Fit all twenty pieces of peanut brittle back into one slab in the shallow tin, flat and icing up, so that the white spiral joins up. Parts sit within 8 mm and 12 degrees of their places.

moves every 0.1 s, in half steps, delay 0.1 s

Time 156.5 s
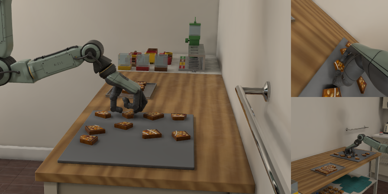C515 R485621645500600500600500498022t522527629i522584630m508552589r487549579e371582648

Rt501505498
R500498500t500505498i501495498m500500496r500500496
R500490500t500506498i501493498m500500496r500500497
R500482502m500500496r500500497
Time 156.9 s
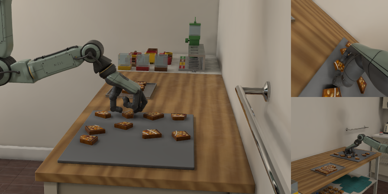C515 R485620645500600500600500498022t523528629i523585630m508552585r487549575e371583648

R502474514500496500500m500500496r500500497
R506470531500492500500m500500496r500501497
R512476561500484500500
R516488591500474500500m500500497r500501497
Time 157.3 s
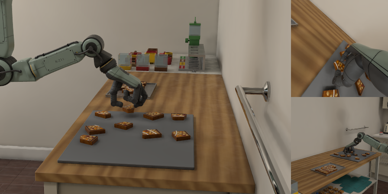C515 R485615648500600500600500501022t523528629i523584631m508552580r487549572e373583648

R519496613500468500500
R522500624502466500500m500501498r500501498
R523500628502464500500
R523500628502462500500
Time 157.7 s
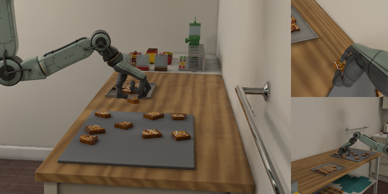C515 R489614671500600499597500523022t523528629i523584631m508553577r487550569e380582648

R523500630502462500500
R523500630502464500500
R523500630502464500500
R523500630504464499500
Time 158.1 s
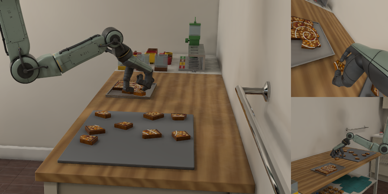C515 R494614700500600499587501549022t523528629i523584631m508553576r487551568e392581654

R523498630504464499500
R523498630502462500500
R523498630502462500500
R523500626502466500500
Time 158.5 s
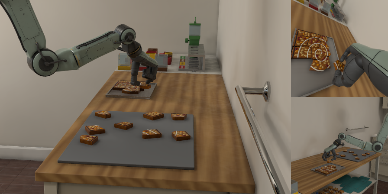C515 R499614729500600499570501572022t523528629i523584631m508553576r487551568e407576665

R520502608504470499500
R515504585504476499500
R509510555502484500500
R506514531502490500500
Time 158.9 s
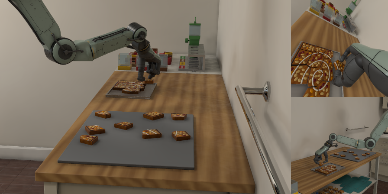C515 R502614752499600499552501586022t523528629i523584631m508553576r487551568e420567677

R504510514
hold
hold
hold
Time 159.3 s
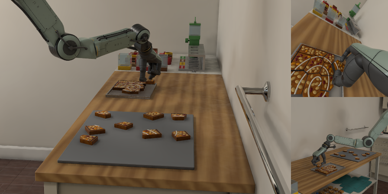C515 R503616757499600500548501588022t523528629i523584631m508553576r487551568e423565680

hold
R500506500500498498500
R500512500500496500500
R500512498
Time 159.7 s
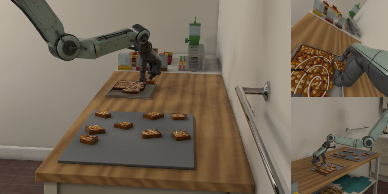C515 R503617757500600500547500588022t523528629i523584631m508553576r487551568e422565679

R500508500
R496506501
R494504501
R494502501
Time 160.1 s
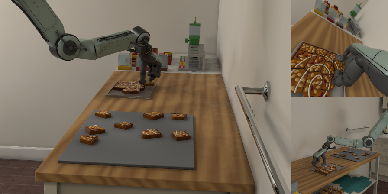C515 R503619757499600500546500589022t523528629i523584631m508553576r487551568e423565679

R496502501
R498508500
R500512500
R502508500
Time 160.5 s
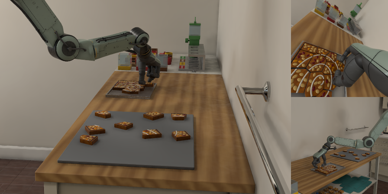C515 R502620757500600500546500589022t523528629i523584631m508553576r487551568e422566679

hold
hold
hold
Rt500503500i501496499
Rt500501500i500499500
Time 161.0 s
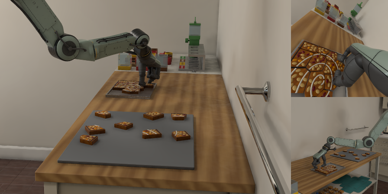C515 R502621757500600500546500589022t523528629i523584631m508553576r487551568e422566679

Rt500499500i500501500
hold
Rt500498500i500502500
Ri500502500m500499505r500498505
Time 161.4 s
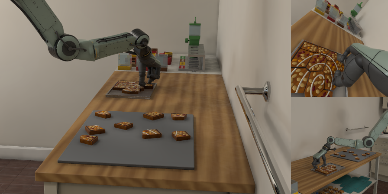C515 R502621757500600500546500589023t523527629i523585631m508553576r487551568e422566679

Rm500498508r500499506
Rm500498509r500499507
Rm500500507r500499506
Rm500501505r500499505
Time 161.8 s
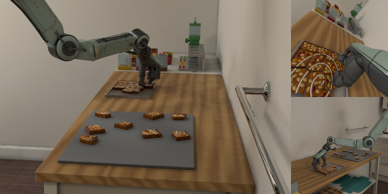C515 R502621757500600500546500589024t523525629i523587631m508551586r487549576e422566679

hold
R499490496r500500502
R502474488500498500500m500500501
R508468467500496500500
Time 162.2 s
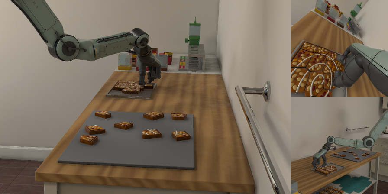C515 R502619756500600500546500589025t523525629i523587631m508552589r487549580e422566679

R514476436500492500500
R522488406500490500500
R526496388500488500500
R529500379500486500500
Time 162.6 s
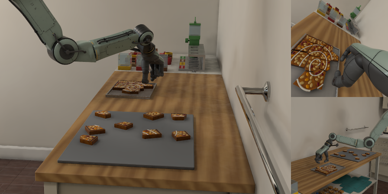C515 R507615737501600500539500592025t523525629i523587631m508552589r487549580e422568670

R529502379500484502500
R528502377498484502500
R530500377498486500500
R528500377498486500500
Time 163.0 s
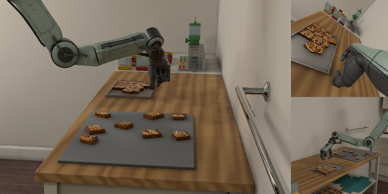C515 R513615713500600501530499595025t523525629i523587631m508552589r487549580e425568662

R528500377498486502500
R530500377498486502500
R530500377498486500500
R529500379498486500500
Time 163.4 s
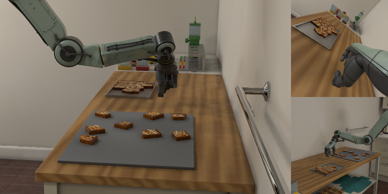C515 R519615686500600501519499598025t523525629i523587631m508552589r487549580e432565652

R529500379498486500500
R529500379498486500500
R529500379498486500500
R526500390498488500500
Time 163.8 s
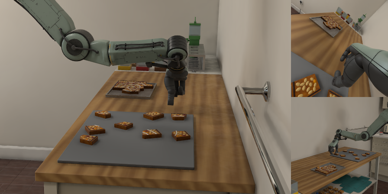C515 R527615656500600500507500600025t523525629i523587631m508552589r487549580e445555637

R522500408498490500500
R515502433498492500500
R510504456498494500500
R505506477
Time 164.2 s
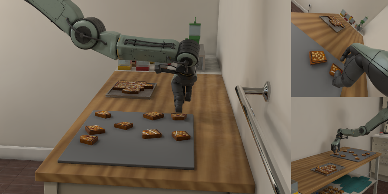C515 R530616641500600500501500600025t523525629i523587631m508552589r487549580e452546630

R503502492
hold
R500500500
hold
hold
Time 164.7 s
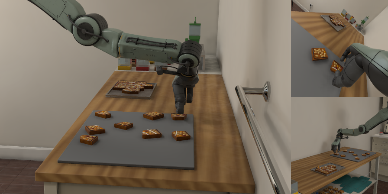C515 R531616639500600500500500600025t523525629i523587631m508552589r487549580e454543628

R498508502
R496518503
R496520503
R500516502
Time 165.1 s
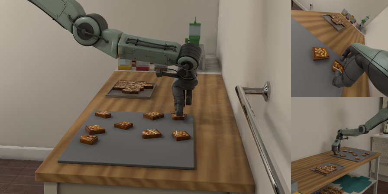C515 R530619639500600500500500600025t523525629i523587631m508552589r487549580e454543628

R500508500
hold
R500500500
hold
Rt500502500i500498500
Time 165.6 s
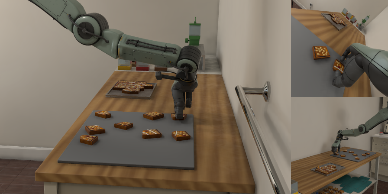C515 R530621639500600500500500600025t523525629i523587631m508552589r487549580e455542628

Rt499505500i500495500
Ri500495500
Rt500504500i501495500
Rt500498499i500499499
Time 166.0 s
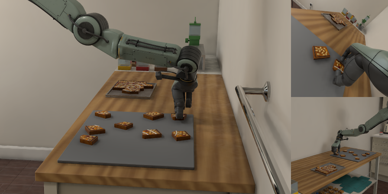C515 R530621639500600500500500600019t522529629i523583631m508552589r487549580e455542628

Rt500500499i500497499m500500499r500500499
Rt500503498i500496498m500500496r500500496
Rt501505498i501494498
R500498500m500500496r500500496
R500492500t500505498i501493498m500500496r500500497
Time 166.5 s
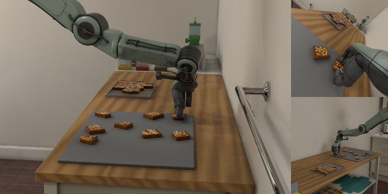C515 R530621639500600500500500600019t522529629i523582630m508552586r487549576e455542628

R500484502m500500496r500500497
R498474512500506500500m500500496r500500497
R493468527500512500500m500500496r500501497
R488476546500520500500
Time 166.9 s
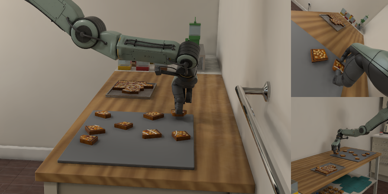C515 R530616641500600500503500600019t522529629i523582631m508552581r487549572e452545629

R486488560500526500500m500500497r500501497
R483496569500528500500
R481498583502534500500m500501498r500501497
R476500594502540500500
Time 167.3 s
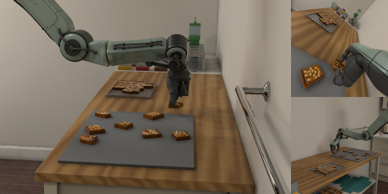C515 R527613655500600499523501597019t522529629i523582631m508552577r487550569e441558636

R473502604500546500500
R473502615500550500500
R471500619502550500500
R473500617502550500500
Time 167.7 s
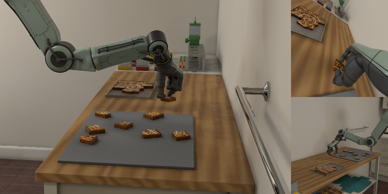C515 R521614679500600499556501583019t522529629i523582631m508553577r487551567e425570647

R474500610502548500500
R474500606500546500500
R475500602500544498500
R477500602502544498500
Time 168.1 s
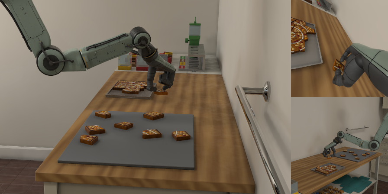C515 R515614703499600499582501557019t522529629i523582631m508553577r487551567e414575657

R477500602502544500500
R475500602500544500500
R475500602500544500500
R477500600502542500500
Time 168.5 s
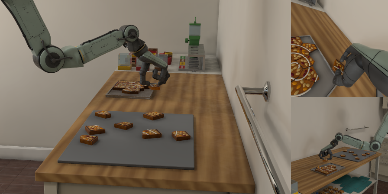C515 R509614726500600499596500527019t522529629i523582631m508553577r487551567e410575667

R479502589502538500500
R483506573500532500500
R490512548500522500500
R493514525500512500500
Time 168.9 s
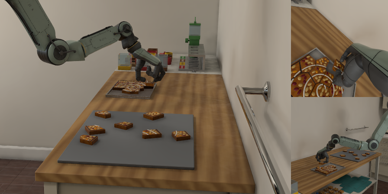C515 R505615744500600500600500499019t522529629i523582631m508553577r487551567e412569682

R497508508
R500500502
hold
hold
hold
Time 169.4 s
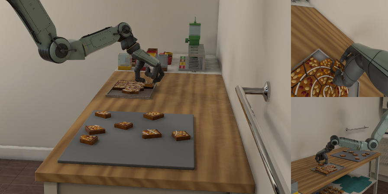C515 R504616746500600500600500497019t522529629i523582631m508553577r487551567e412569683

R500506500500496500500
R500510500
R500512500500496500500
R500508500
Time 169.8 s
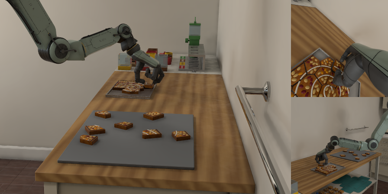C515 R504618746500600500600500499019t522529629i523582631m508553577r487551567e412569683

R498506502
R496502503
R494502503
R494504503
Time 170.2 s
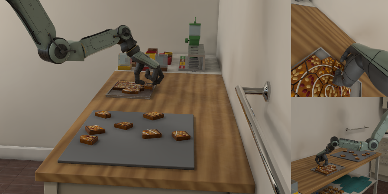C515 R504619746500600500600500500019t522529629i523582631m508553577r487551567e412569682

R496508503
R500510500
R502508500
hold
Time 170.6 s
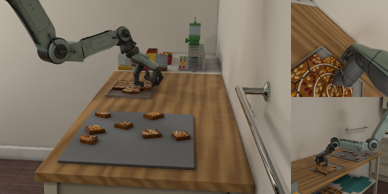C515 R503621747500600500600500500019t522529629i523582631m508553577r487551567e411569682

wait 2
Rt500502499i501496498
Rt500501500i500499500
Rt500499500i500501500
hold
